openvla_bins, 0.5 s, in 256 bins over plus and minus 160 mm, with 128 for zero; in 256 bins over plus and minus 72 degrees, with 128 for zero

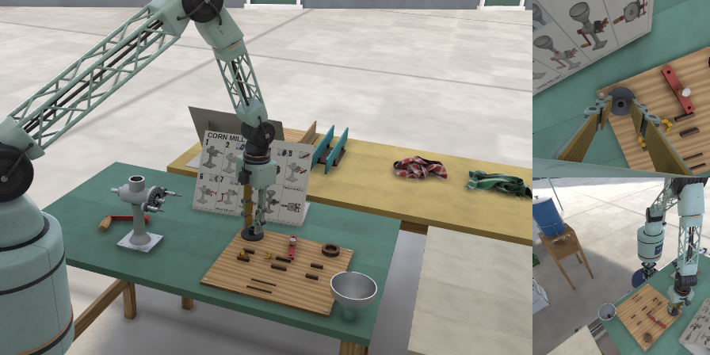R -44 157 1887, -5 90 43, 66 36 -67, 45. Base. Camera 1010, 5 -90 -43

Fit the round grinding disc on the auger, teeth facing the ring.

128 137 133 128 128 128 66 128 128 128
